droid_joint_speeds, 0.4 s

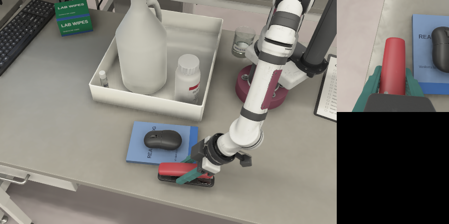R joints -31 40 107 -66 43 110, 427 116 71, 37 -35 -86, -70 -71 -1, 35. Camera 682 401 826, -36 -49 -79, -81 59 0

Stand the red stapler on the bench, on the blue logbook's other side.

[0.58, -0.03, -0.21, 0.14, -0.18, -0.67, 0.70]
